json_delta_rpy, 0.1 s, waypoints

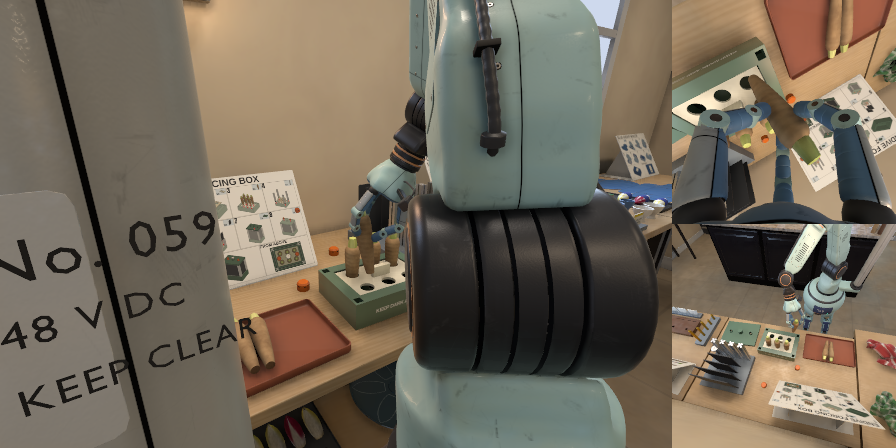R 362 -185 215, 36 28 -89, 72 53 46, 33, tips 0 -25 145, 21 9 145, -23 11 146. Base. Camera -134 198 449, 80 -50 -34, -53 -84 0

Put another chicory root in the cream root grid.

{"arm": {"position": {"x": 8.7, "y": -77.6, "z": -3.5}, "rotation": {"roll": 2.8, "pitch": -4.4, "yaw": 7.9}, "grip": 0.13, "thumb": {"thumb_x": 0.0, "thumb_y": 2.6, "thumb_z": -1.0}, "index": {"index_x": -10.0, "index_y": -1.0, "index_z": -3.0}, "middle": {"middle_x": 11.8, "middle_y": -3.8, "middle_z": -4.8}}, "base": {"forward": 0.3, "left": 0.0, "turn_left": 0.0}}
